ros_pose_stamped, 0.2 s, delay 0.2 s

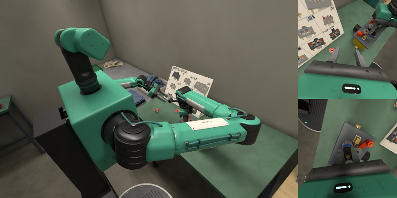R 501 -3 132, 0 0 -100, 80 60 0, 24. L 515 214 198, 46 -59 -66, -79 -61 0, 50. Base. Camera -4 -575 851, 37 74 -56, 82 -54 -18
right_pose: {position: {x: 0.5008, y: -0.0025, z: 0.1319}, orientation: {x: 0.449, y: 0.894, z: 0.002, w: 0.001}}
right_gripper: {position: 0.0240}
left_pose: {position: {x: 0.5153, y: 0.2142, z: 0.1981}, orientation: {x: 0.817, y: -0.405, z: 0.368, w: 0.180}}
left_gripper: {position: 0.0501}
base: {forward: 0.0000, left: 0.0000, turn_left: 0.000}

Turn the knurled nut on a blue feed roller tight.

right_pose: {position: {x: 0.4990, y: -0.0010, z: 0.1310}, orientation: {x: 0.781, y: 0.625, z: 0.002, w: -0.004}}
right_gripper: {position: 0.0139}
left_pose: {position: {x: 0.5151, y: 0.2141, z: 0.1981}, orientation: {x: 0.817, y: -0.405, z: 0.368, w: 0.180}}
base: {forward: 0.0000, left: 0.0001, turn_left: 0.000}
